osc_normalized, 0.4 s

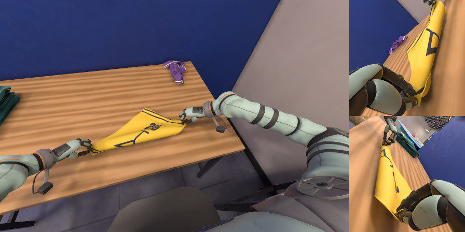R 422 -162 888, 12 23 -97, 45 85 26, 0, tips 14 41 102, 20 46 105, 4 45 104. L 406 248 851, 20 -19 -96, -68 68 -28, 0, tips 15 -36 103, 19 -46 105, 4 -47 104. Base. Head -15 45. Camera 145 -21 1340, 57 -18 -80, -26 -97 4

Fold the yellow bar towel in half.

[0.020, -0.004, 0.011, -0.013, 0.005, -0.083, 1.00, 0.000, 0.000, 0.000, 0.000, 0.000, 0.000, 0.000, 0.000, 0.000, 0.000, 0.000, 0.000, 0.000, 0.000, 0.000, 1.00, 0.000, 0.000, 0.000, 0.000, 0.000, 0.000, 0.000, 0.000, 0.000, 0.000, 0.000, 0.000, 0.000, 0.000]
